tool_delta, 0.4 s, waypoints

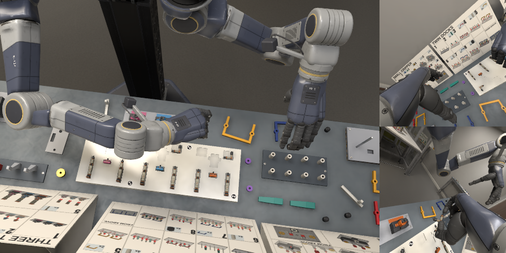R 43 843 315, 34 94 9, 81 -34 48, 12, tips 17 28 107, 17 64 108, 6 45 62, -10 42 56, -22 42 51. L 245 725 290, 0 100 0, 12 0 99, 96, tips 15 12 123, 21 -106 124, 4 -106 125, -13 -107 122, -28 -104 102. Base. Camera 1006, 2 93 36, 100 -2 0

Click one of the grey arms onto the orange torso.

R519497506492481474488t501508496i502491495m500499501r500500500l500500500 L500500500500500500500 B500500500
